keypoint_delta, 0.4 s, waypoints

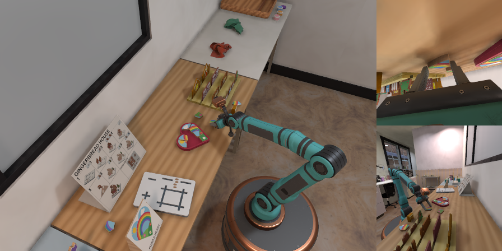R 186 1430 1308, -48 67 56, -76 0 -65, 54. Base. Camera 1453, 1 75 66, 100 -1 0

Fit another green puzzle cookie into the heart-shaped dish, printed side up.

R500494500496500496503500502 B500500500
